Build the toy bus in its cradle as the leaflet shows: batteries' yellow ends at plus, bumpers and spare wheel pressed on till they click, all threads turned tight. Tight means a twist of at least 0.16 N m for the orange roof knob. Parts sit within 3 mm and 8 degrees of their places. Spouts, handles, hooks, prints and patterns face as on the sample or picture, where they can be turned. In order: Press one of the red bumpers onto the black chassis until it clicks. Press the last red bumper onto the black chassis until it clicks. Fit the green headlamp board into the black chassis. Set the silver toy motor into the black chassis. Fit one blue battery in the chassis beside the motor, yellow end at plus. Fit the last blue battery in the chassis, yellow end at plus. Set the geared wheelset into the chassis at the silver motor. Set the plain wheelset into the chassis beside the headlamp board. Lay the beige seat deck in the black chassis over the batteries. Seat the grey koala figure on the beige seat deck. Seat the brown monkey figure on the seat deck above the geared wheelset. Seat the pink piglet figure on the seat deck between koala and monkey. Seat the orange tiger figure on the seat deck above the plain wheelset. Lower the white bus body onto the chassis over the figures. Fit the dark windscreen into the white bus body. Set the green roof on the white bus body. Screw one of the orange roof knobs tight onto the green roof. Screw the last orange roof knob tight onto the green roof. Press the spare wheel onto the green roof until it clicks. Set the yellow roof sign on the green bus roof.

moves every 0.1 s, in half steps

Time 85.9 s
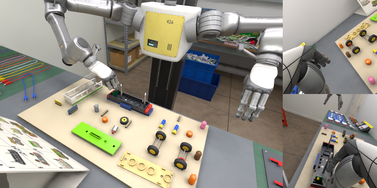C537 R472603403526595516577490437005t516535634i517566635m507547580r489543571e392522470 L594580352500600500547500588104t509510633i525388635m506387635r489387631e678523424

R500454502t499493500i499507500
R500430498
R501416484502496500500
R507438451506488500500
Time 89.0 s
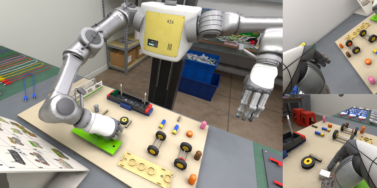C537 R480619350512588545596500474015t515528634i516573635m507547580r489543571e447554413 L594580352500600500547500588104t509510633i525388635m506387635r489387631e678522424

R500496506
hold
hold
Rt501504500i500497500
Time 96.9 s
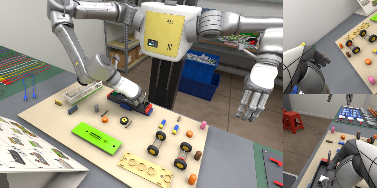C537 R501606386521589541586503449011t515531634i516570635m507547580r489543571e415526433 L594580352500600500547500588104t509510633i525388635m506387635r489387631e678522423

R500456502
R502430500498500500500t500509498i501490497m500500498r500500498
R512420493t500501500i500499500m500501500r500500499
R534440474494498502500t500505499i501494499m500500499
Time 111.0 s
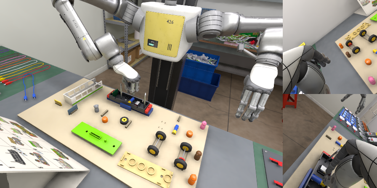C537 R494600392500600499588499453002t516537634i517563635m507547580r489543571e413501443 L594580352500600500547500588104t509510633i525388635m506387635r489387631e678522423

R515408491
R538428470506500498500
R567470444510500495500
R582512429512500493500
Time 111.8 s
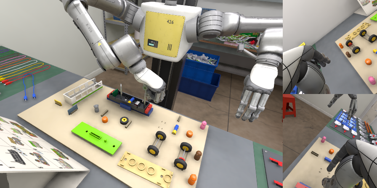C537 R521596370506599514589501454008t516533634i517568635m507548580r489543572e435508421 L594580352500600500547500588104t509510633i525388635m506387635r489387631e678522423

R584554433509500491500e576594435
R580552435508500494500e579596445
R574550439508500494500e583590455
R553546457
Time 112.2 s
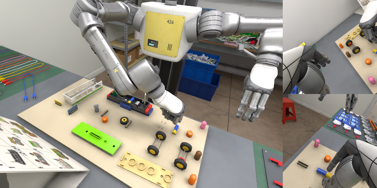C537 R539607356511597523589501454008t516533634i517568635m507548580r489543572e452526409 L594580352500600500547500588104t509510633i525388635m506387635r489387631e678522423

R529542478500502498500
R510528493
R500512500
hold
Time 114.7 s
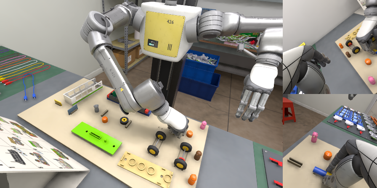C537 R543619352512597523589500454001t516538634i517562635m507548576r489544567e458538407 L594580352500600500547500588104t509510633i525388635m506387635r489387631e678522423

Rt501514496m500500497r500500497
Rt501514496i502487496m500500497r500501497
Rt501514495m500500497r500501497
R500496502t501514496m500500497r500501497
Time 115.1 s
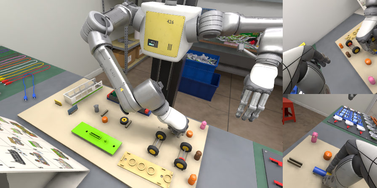C537 R543619352512597523589500454001t516538634i517562636m507548572r489545563e458538407 L594580352500600500547500588104t509510633i525388635m506387635r489387631e678522423

R500476502t501514495m500500497r500501497
R498450504t501510497i502491497m500500497
R494418506500494500500t501507498i501494498r500501499
R491400511500484500500t501508498r500501501
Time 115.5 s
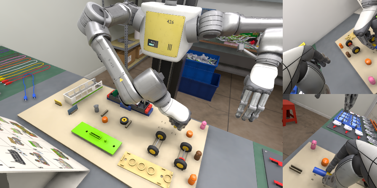C537 R542606353511597523590500457001t516538635i517563636m507548569r489546561e457531408 L594580352500600500547500588104t509510633i525388635m506387635r489387631e678522423

R475400524500460500500t501509497i501492497
R460414537500432500500t501511497i501490497r500501500
R451440543502416500500t501512496i501489496r500500499
R449464547502410500500t501513496i502488496m500501499
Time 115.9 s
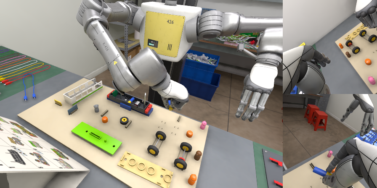C537 R533591360499597525600500507001t517538634i517563636m507548569r489547561e456524408 L594580352500600500547500588104t509510633i525388635m506387635r489387631e678522423

R449478551502408500500t501514495i502486495r500500499
R449486553502408502500t501514495
R449488553502408502500t501514495
R447488553502408502500t501514496
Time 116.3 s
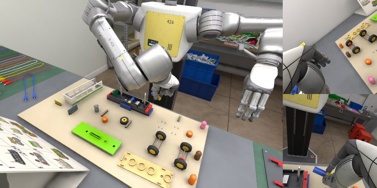C537 R522588371484597518573500568001t517539634i517563636m507549568r489547560e462523407 L594580352500600500547500588104t509510633i525388635m506387635r489387631e678522423

R445488553502408502500
R445490553502408504500t501514496
R445490553502408504500t501514495
R445488553502408502500t501514495
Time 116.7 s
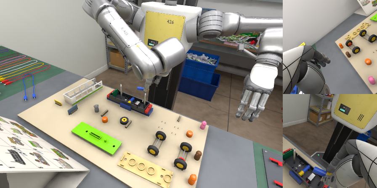C537 R510586381475597503514501599001t517539634i517563636m507549568r489547560e464516408 L594580352500600500547500588104t509510633i525388635m506387635r489387631e678522423

R445488553502408502500t501514495e495446514
R443490554500408502500t501514496e499422522
R443494556500408502500t501514496e494424526
R443502556502410502500t501514496e480444527
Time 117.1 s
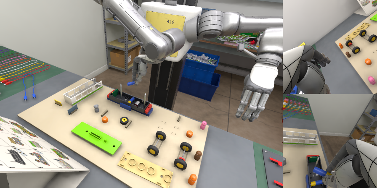C537 R499585390478597487455501589001t517538635i517563636m507549568r489547560e461501413 L594580352500600500547500588104t509510633i525388635m506387635r489387631e678522423

R443526552502412502500t501514495e471470522
R445552548502418502500t501514495e473492512
R462576534502442502500t501514495
R481588519502470502500t501514495
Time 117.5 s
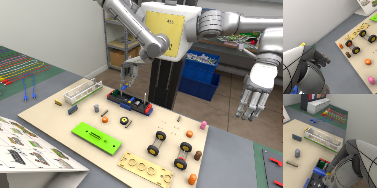C537 R489598399487597477413500549001t517539634i517563636m507549568r489547560e455498416 L594580352500600500547500588104t509510633i525388635m506387635r489387631e678522423

R495576508t501514495
R498550504500498500500t501514496
R500524504t501514496
Rt501512496i502488496
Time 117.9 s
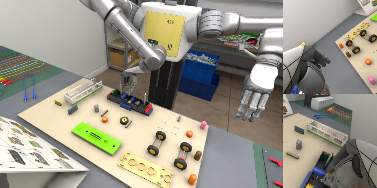C537 R488607399488597477412500547001t517538635i517563636m507549568r489547560e456506412 L594580352500600500547500588104t509510633i525388635m506387635r489387631e678522423

Rt501508498i501492498
Rt501506498i501494498m500499501r500499501
Rm500499502r500499502
R498500502492500504500t501507498
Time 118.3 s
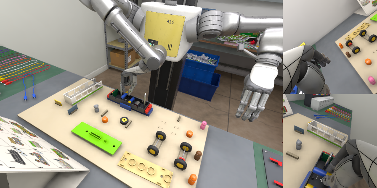C537 R488607399488597477412500547002t516538635i517563636m507548569r489546561e456507412 L594580352500600500547500588104t509510633i525388635m506387635r489387631e678522423

R498502504483500509500t501507498m500500502
R500504506479500511500
R502504504481502509500
R500506504488502507500
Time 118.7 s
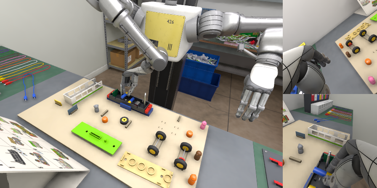C537 R488608399481591463412500548002t516538634i517563636m507548571r489546562e462506411 L594580352500600500547500588104t509510633i525388635m506387635r489387631e678522423

R498510504
R500508506
R503504510
R502504508506500496500
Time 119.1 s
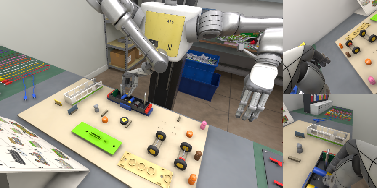C537 R488610400480591463412500548002t516538634i517563636m507548571r489546562e464508410 L594580352500600500547500588104t509510633i525388635m506387635r489387631e678522423

R498506500512500493500
R496508496519500489500
R496506494523500487500
R496504496515500491500t501508498i501493498r500500501
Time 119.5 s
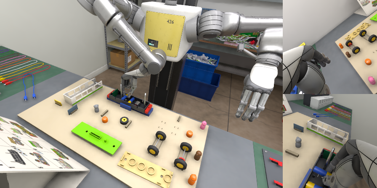C537 R488612400487596477412500548002t516538634i517563636m507548571r489546562e458510411 L594580352500600500547500588104t509510633i525388635m506387635r489387631e678522423

Rt501507498
Rt501508498i501492498
Rt501510497i501491497m500500499r500500499
R498498502t501511497i502489497m500500498r500500498
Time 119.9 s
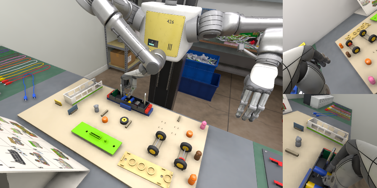C537 R488612400488597477412500548001t516538634i517563636m507548570r489546563e457510411 L594580352500600500547500588104t509510633i525388635m506387635r489387631e678522423

Rt501511497r500501498
Rt501511497m500500498
R500500502t501511497r500501499
R500498502
R498498502
hold
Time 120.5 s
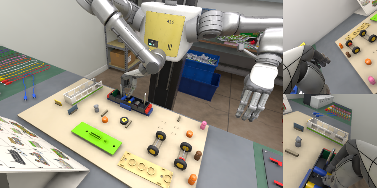C537 R488611400488597477412500548001t516538635i518563636m508548568r489547560e457510411 L594580352500600500547500588104t509510633i525388635m506387635r489387631e678522423

hold
Rt501511497i501491497
R500500502t501505499i501495499
R500502502t500499500i501500500
Ri500501500
R498502502t500499500
Rt500499500i499501500
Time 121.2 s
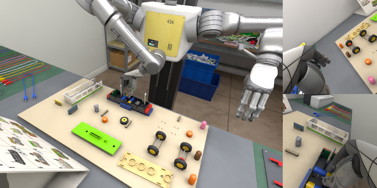C537 R488612400488597477412500548004t516536635i518564636m507548568r489547560e457510411 L594580352500600500547500588104t509510633i525388635m506387635r489387631e678522423

Rt500499500i500501500
R500500502t499496499i499504499
Ri500504499
Rt500498500m500500502r500499502
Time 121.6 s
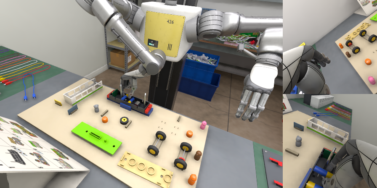C537 R488612399488597477412500548009t516533634i517568635m507548568r489547561e457510411 L594580352500600500547500588104t509510633i525388635m506387635r489387631e678522423

Ri500501500m500497504r500498505
Rt500501500i499499500m499499508r500499506
Rm499500505r500499506
Rm500500503r500499505
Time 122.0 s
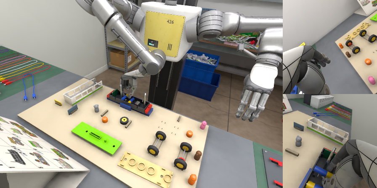C537 R488612399488597477412500548008t516533634i516568635m507547575r489545568e457510411 L594580352500600500547500588104t509510633i525388635m506387635r489387631e678522423

Ri500499500m500500502r500498504
R498492502m500500502
R498480502m500500502
R500474504m500500502r500500501
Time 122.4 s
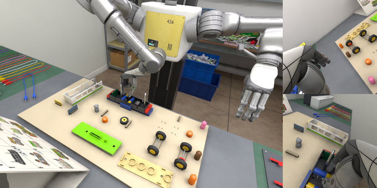C537 R488609399488597477412500548007t516533634i517568635m507546577r489543571e456509411 L594580352500600500547500588104t509510633i525388635m506387635r489387631e678522423

R500472504m500500502
R498480502m500500502
R498490502m500501502
hold
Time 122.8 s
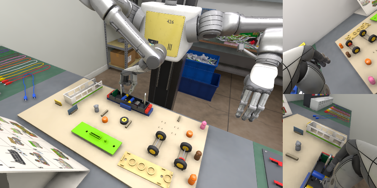C537 R488606400488597477412500548008t516533634i517568635m507547580r489543571e456506413 L594580352500600500547500588104t509510633i525388635m506387635r489387631e678522423

hold
R500500502500502500500
R498498500502514498500t500503500i500496500
R498494498506530496500t501504500i501495500
R496492494509550491500t501504500i501495500
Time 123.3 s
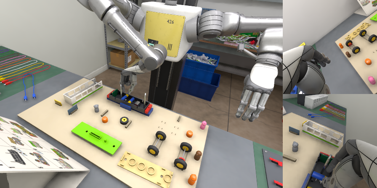C537 R488606399487597481418500557004t516536634i517564636m507547580r489543571e454507413 L594580352500600500547500588104t509510633i525388635m506387635r489387631e678522423

R496492492511564487500t501504500i501495500
R493492490511572485500t500504500i500495500
R493494490511576483500t500504500i500495500
R492498493507572484500t501504500i501495500
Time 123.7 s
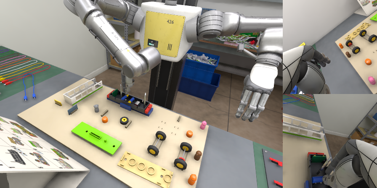C537 R487604398489599494452500588000t517540634i517559636m507547580r489543571e443515415 L594580352500600500547500588104t509510633i525388635m506387635r489387631e678522423

R492502497505564484500t501504500
R494508498501548486500t500504500
R496514500500530492500t500502500i500496499
R500514500500514496500t501511496i502487495m500500498r500500498e492512502
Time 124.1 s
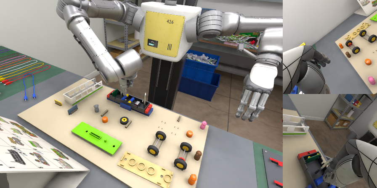C537 R487606397499600500494500600000t517543635i518557636m507547580r489543571e434521419 L594580352500600500547500588104t509510633i525388635m506387635r489387631e678522424

R500514502t500505498i500494498m500500496r500500497
R500514502r500500497
R498516504t500504499m500500497r500500497
R496520504t501514495i502485494m500500497r500501497
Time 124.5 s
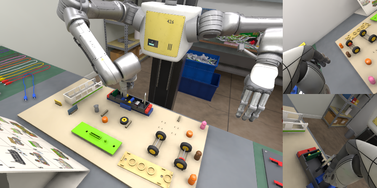C537 R487608396500600500496500600000t517543634i518555635m507547576r489543568e434522418 L595580352500600500547500588104t509510633i525388635m506387635r489387631e678522423

R496524502t503524490i505476489m500500497
R496526502t504529487i506472486m500500497r500501497
R496524502t503528487m500500497r500501497
R494524502t503528487m500500497
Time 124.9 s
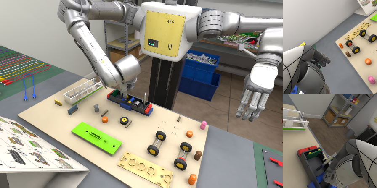C537 R487611396500600500496500600000t517543634i518553635m507547572r489545564e434524418 L595580352500600500547500588104t509510633i525388635m506387635r489387631e678522423

R494522502t502519493i503485493m500501497r500501498
R494514502t502515495i502490496m500501499
R494506502t502520493i503485494m500500501r500500501
R494492502t504531486i505474486m500500501r500500499
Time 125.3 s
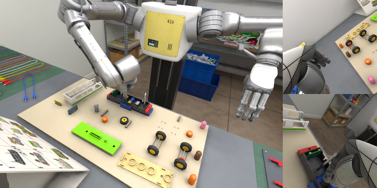C537 R487611396500600500496500600000t517543635i518553635m507548570r489546563e434524418 L594580352500600500547500588104t509510633i525388635m506387635r489387631e678522423

R496476504t504530486m500500499
R498466506t503522491i504481491
R500468504t503529487i505473486
R500480502t503529487m500500499r500501499
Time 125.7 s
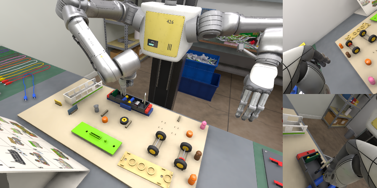C537 R487605397500600500496500600000t517544634i518554635m507548569r489546561e433520419 L594580352500600500547500588104t509510633i525388635m506387635r489387631e678522423

Rt503529487
Rt503528487
Rt503528487m500501499
Rt504520492i504480491m500501497r500501498
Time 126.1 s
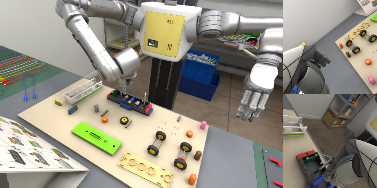C537 R487604396500600500496500600000t518545634i518554635m507549568r489547561e433520419 L594580352500600500547500588104t509510633i525388635m506387635r489387631e678522423

Rt502511496i502489496 Li499500500m500507500r500502500
Rt501502498i501498499m500501497r500501498 Li496500500m499528494r499521500
Ri501498499m500500502r500499501 Li493500500m499554474r499555485
Rm500499505r500498503 Li493500500m500555451r500563458
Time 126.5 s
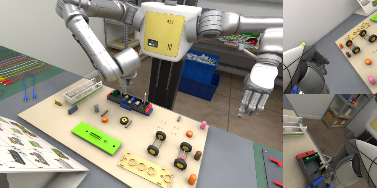C537 R487604396500600500496500600000t517543634i519555635m507550566r489547559e433520419 L594580352500600500547500588090t509510633i521388635m506420627r488414630e678522423

Rm500498506r500498505 Lm501533458r501543444
Rm500499504 Lm501510477r502515458
Rm500499503r500499503 Lm501502492
Rt500503499 Lm500501494r501500494
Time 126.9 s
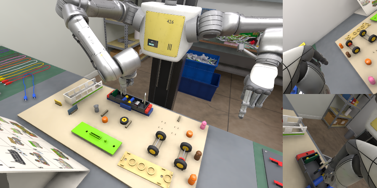C537 R487604396500600500496500600000t517543633i519556635m507547572r489545564e433520419 L594580352500600500547500588074t509510633i517388634m507453584r489457573e678522423

Ri500498499 Lr500500498
hold
hold
hold
R500474502 L488502497498500498500t501496501i500504502
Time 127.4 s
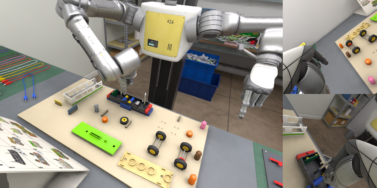C537 R487604396500600500496500600000t517543633i518556635m507547573r489545565e433520419 L594580352500600500547500588073t509510633i517388634m506453580r489457572e678522423

R498444502500498500500 L473508490498500496500
R488416507500488500500 L463514484496498494500
R477402511500472500500 L457516481496498492500
R459414521500444500500r500500501e499432524 L451518479493498490500
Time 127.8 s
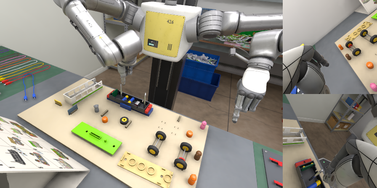C537 R484588397500600500486500599000t517543633i518556635m507547573r489545565e432509423 L587583348504600498546500589066t509506634i517394636m506453580r489457572e672515412

R442436528500420500500e494438528 L444522475493498490500
R434460530500408500500e496430534 L438524474493498490500
R432478530502406502500i501497499e492436539 L434526472493498490500e414452399
R432488530502406502500e477454546 L436526472491498491500e406466406
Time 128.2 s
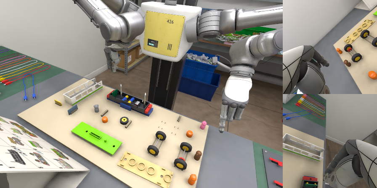C537 R471579403501600499429501570000t517543633i519556635m507547573r489545566e429495431 L575589341511599494544501590066t509506634i517394636m506453580r489457572e657503391

R430494530500406502500e461470554 L436526472491498491500
R430496532500406502500e448474567 L434524470491498489500
R432496532500406502500e437476584 L436526470493498488500
R432494532500406502500e430484603 L436526472493498488500
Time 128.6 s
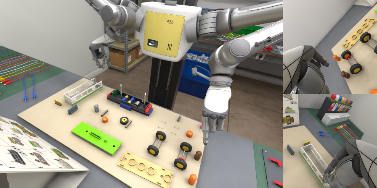C537 R456578409501600500400501508000t517543633i519556635m507547573r489545566e418488447 L561595334520597489543501590066t509506634i517394636m506453580r489457572e635498373

R434494532500406502500e420500625 L438526472493498490500
R434496532500408500500e413518650 L442524474493498490500
R432496532500408500500e419528677 L448522477493498490500
R434496530498412500500 L457522481494500492500
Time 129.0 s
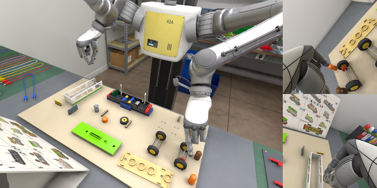C537 R442577415500600501419501441000t517543633i519556635m507547573r489545566e400490479 L549601328527595486541502591066t509506634i517394636m506453580r489457572e615499363

R442500528498420500500 L467522486496500496500
R459510521498442500500 L479524491498500498500
R477520511498466498500 L492522495498500498500
R490516503 L500514496
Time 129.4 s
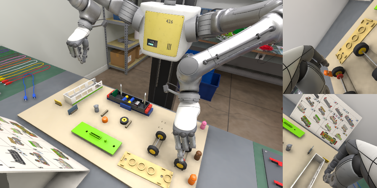C537 R432579419500600500453500412000t517543633i519556635m507547573r489545566e394498507 L544606325530594484541502591066t509506634i517394636m506453580r489457572e606503359

R498506502500496500500
hold
hold
R502498502
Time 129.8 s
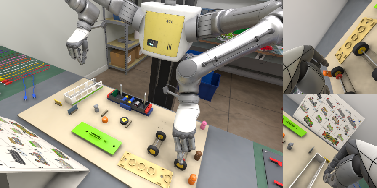C537 R432580419500600500454500411000t517543633i519556635m507547573r489545566e394499508 L544607325530594484541503591066t509506634i517394636m506453580r489457572e606503359

hold
R504500500 L502500500
L504500500
R504498500
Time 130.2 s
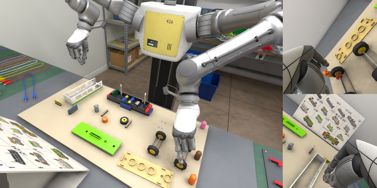C537 R432580419500600500454500411000t517543633i519556635m507547573r489545566e394499507 L544607325530594484541503591066t509506634i517394636m506453580r489457572e606503359

hold
hold
hold
L500512502
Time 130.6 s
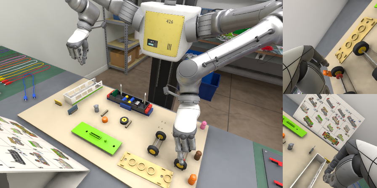C537 R432580419500600500454500411000t517543633i519556635m507547573r489545566e394499507 L544607325530594483541503591066t509506634i517394636m506453580r489457572e606503359

L502526500
L502530500
L502526502
L500514504
